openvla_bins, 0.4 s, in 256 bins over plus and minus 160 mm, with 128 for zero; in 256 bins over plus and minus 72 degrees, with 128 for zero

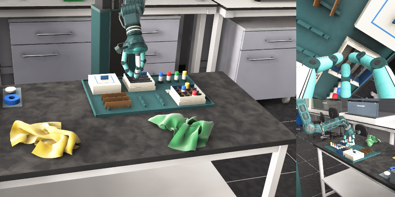R -52 -103 1637, -1 91 42, -29 -41 86, 13, tips 0 -15 153, 13 8 153, -13 7 153. Base. Camera 1584, 7 -89 -45

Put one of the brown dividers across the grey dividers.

86 150 82 126 120 142 24 128 128 128 128 128 128 128 128 128 128 128 128
